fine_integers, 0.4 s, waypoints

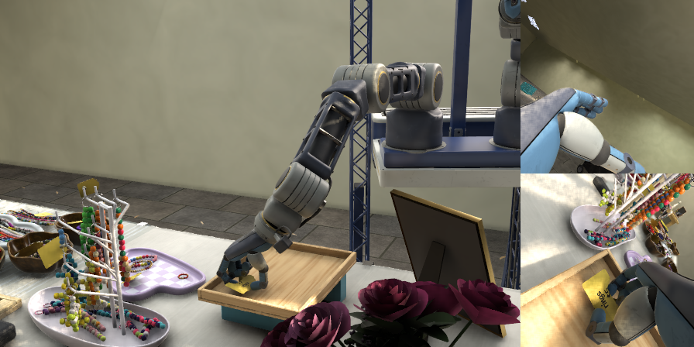R 799 -499 71, 0 0 -100, -17 -98 0, 13, tips 14 20 90, 15 54 90, 5 37 56, -9 34 50. L 667 -73 581, 53 -84 15, -77 -54 -34, 81, tips 13 10 103, 18 -89 104, 3 -89 105, -11 -90 102. Camera 1799 -338 583, -95 -12 -28, -11 99 -4
79896,-49945,7133,-31269,2743,3,1283,1351,1997,9018,1474,5424,9020,538,3657,5565,-854,3404,5030,66722,-7315,58076,13900,-11169,19547,8060,1259,1026,10333,1775,-8897,10428,334,-8946,10526,-1057,-9014,10208

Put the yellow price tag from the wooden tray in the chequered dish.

79912,-49929,7523,-31270,2747,4,780,1457,2345,8911,1575,5021,8969,538,3757,5429,-854,3454,4885,66724,-7312,58070,13885,-11165,19555,8060,1259,1026,10333,1775,-8897,10428,334,-8946,10526,-1057,-9014,10208
